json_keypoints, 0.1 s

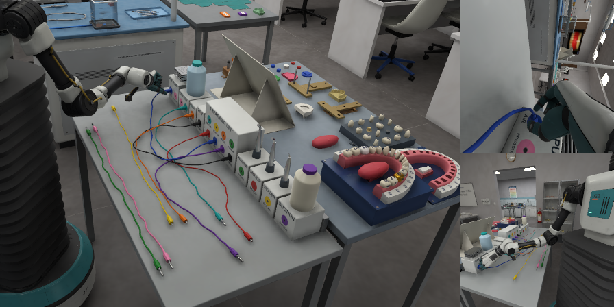R 568 -402 51, 55 -56 -62, 71 70 0, 10, tips 15 29 125, 15 65 126, 7 43 74, -10 41 63, -21 39 59. Base. Camera -1160 -1137 1022, 80 18 -57, 28 -96 9
{"arm": {"points": [501.9, -335.2, 125.0, 557.7, -412.9, 51.1, 578.9, -391.9, 51.1], "thumb": [15.2, 29.0, 124.7], "index": [15.4, 64.5, 125.9], "middle": [6.6, 43.2, 73.9], "ring": [-9.8, 41.1, 63.3], "little": [-21.3, 38.8, 58.9]}, "base": [0.0, 0.0, 0.000]}

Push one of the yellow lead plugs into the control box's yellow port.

{"arm": {"points": [500.3, -334.3, 130.6, 556.1, -412.6, 56.9, 578.9, -389.4, 56.7], "thumb": [15.2, 27.0, 124.7], "index": [15.3, 66.5, 125.6], "middle": [6.6, 43.2, 74.1], "ring": [-9.9, 41.0, 64.3], "little": [-20.9, 38.9, 59.1]}, "base": [0.2, 0.0, 0.000]}
